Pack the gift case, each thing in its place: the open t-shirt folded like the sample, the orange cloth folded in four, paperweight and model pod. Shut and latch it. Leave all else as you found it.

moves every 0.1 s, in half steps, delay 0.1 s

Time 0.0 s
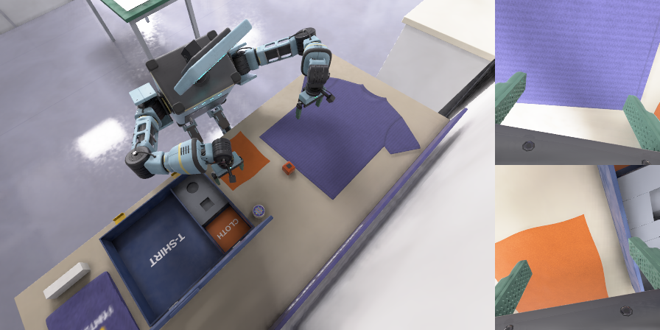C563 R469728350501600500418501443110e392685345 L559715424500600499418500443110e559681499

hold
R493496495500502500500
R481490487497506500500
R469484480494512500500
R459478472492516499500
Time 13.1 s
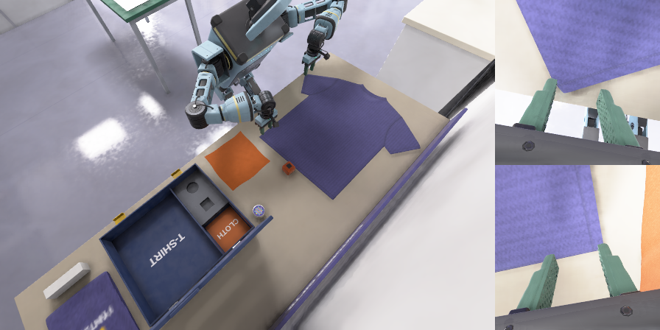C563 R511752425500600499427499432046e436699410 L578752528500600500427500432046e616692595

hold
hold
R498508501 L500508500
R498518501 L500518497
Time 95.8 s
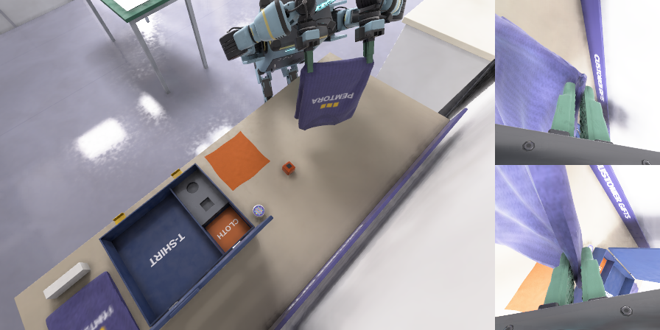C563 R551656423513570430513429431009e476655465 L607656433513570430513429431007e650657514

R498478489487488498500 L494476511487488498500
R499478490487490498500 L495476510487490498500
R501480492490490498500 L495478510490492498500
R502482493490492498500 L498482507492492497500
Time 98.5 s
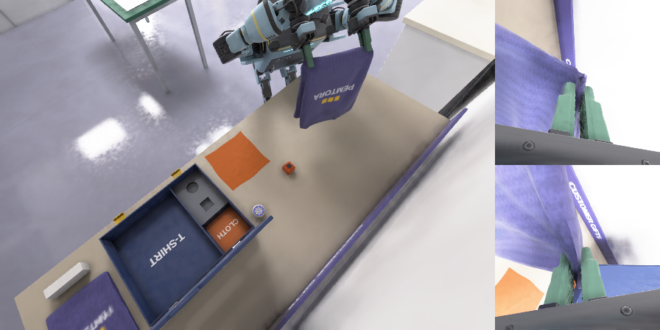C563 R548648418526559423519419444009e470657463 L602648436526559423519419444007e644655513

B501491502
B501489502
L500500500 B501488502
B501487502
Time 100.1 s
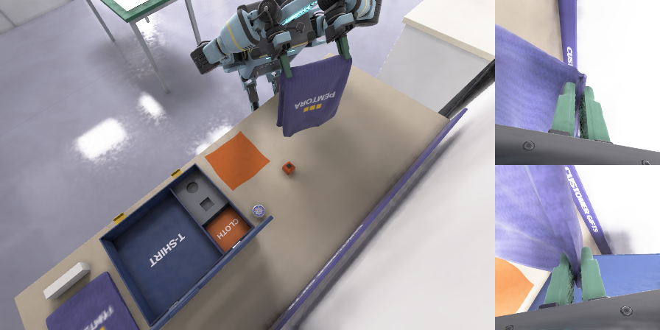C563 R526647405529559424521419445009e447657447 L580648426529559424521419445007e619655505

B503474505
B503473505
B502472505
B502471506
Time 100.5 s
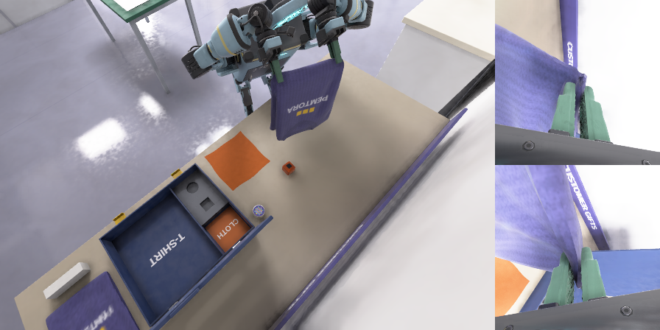C563 R519648401530559425522419446009e438657441 L572648421530559425522419445007e610655501

B503470506
B503470506
B503469506
B503468506
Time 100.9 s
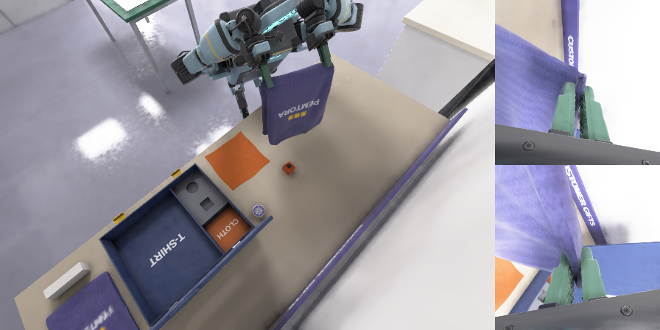C563 R509648394532559425523419446009e428657434 L561648416532559426523419446007e599655497

B503468506
B503467507
B504466507
B504465507
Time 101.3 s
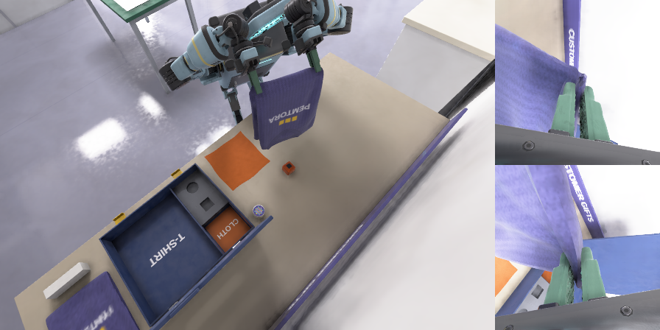C563 R499647388533559426524419447009e417657425 L551647410533559426524419447007e587655492

B503465507
B503464507
B504463507
B504463507
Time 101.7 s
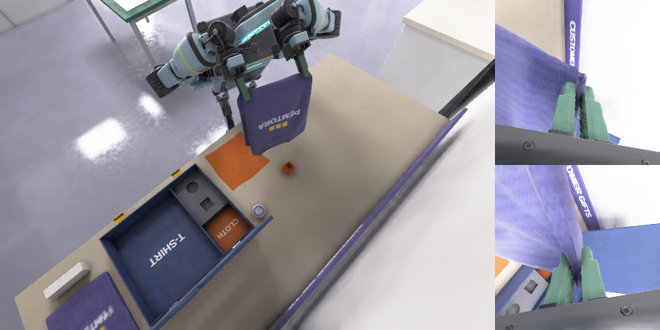C563 R488647380535559427525419447009e406657416 L539647404535559427525419447007e574655487

B504463507
B503462507
B503462507
B504461508
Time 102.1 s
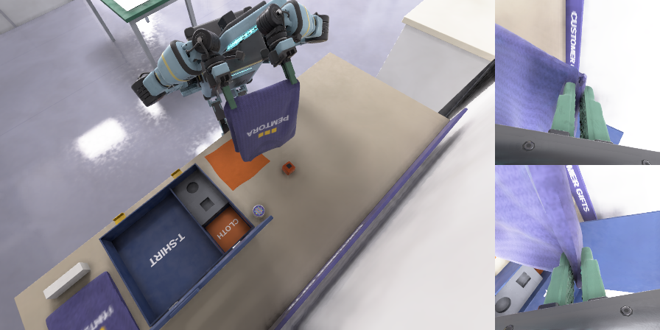C563 R478647373536559427526419448009e394657407 L529647398536559428526419447007e561655481

B504461508
B504461508
B504460508
B504460508
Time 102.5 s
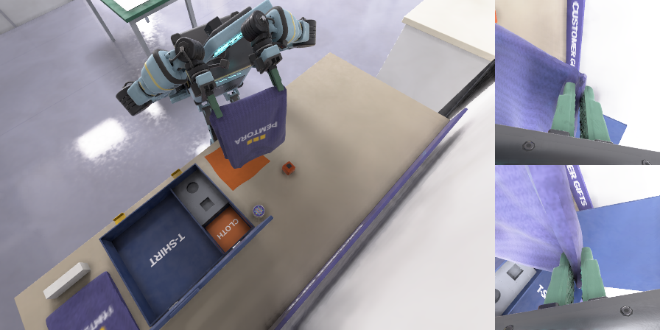C563 R468647364538559428528419448009e382657396 L518648391538559429527419448007e547655474

B504460507
B504459507
B504459508
B504459509
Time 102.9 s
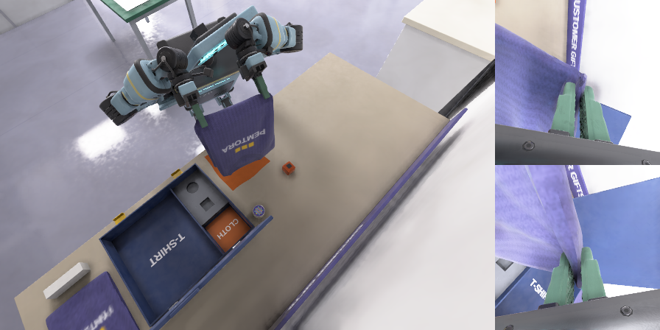C563 R455647354540559429529419449009e370657385 L504648382540559430529419449007e533655467

B504459508
B504459508
B504459508
B504459508
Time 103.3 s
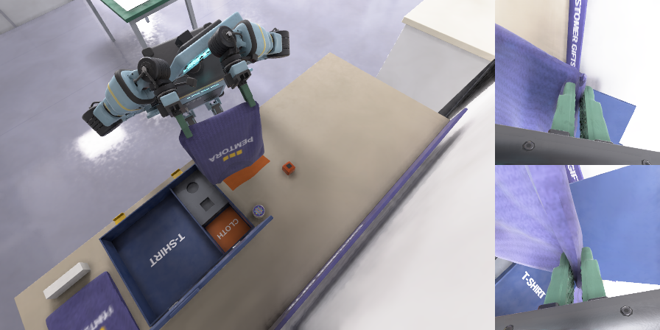C563 R445647346541559430530419450009e358657373 L494648374542559430530419450007e519655459

B504459508
B504458508
B504459508
B504459508
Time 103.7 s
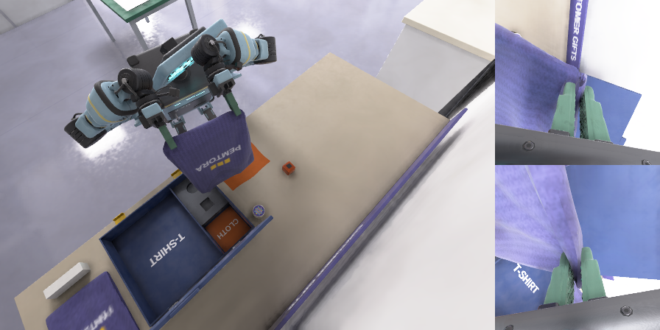C563 R434647336543559431531419450009e347657361 L482647366543559431531419450007e505655451

B504459508
B504459508
B504460508
B504459508
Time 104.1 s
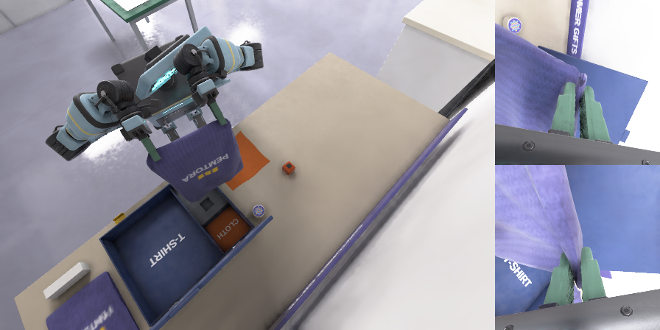C563 R422647324545559432532419451009e335657349 L469647356545559433532419451007e491655443

B504460508
B504460508
B504460508
B504460508
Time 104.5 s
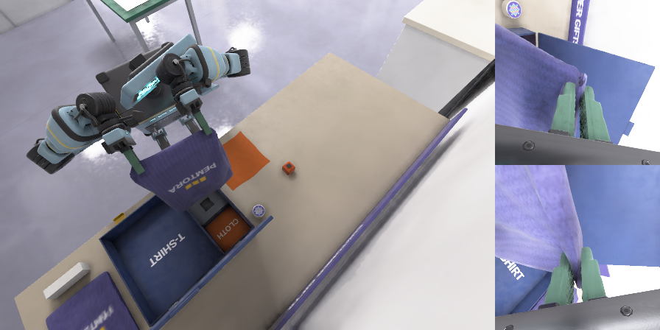C563 R413647316546559433534419452009e325657336 L460648348547559434533419452007e478655434

B504461507
B504461507
B504462508
B504463508
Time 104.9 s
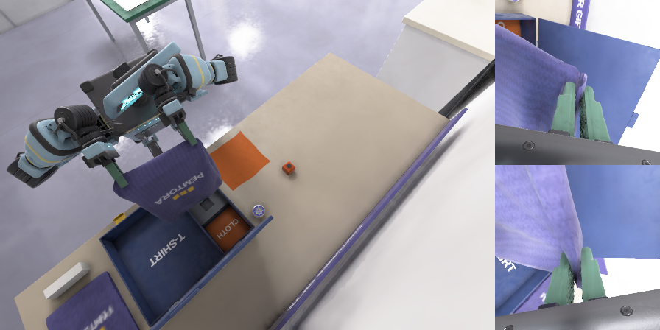C563 R402648304548559435535419453009e314657324 L448647338548559435535419453007e466655426

B503463507
B503463507
B503463507
B504464507
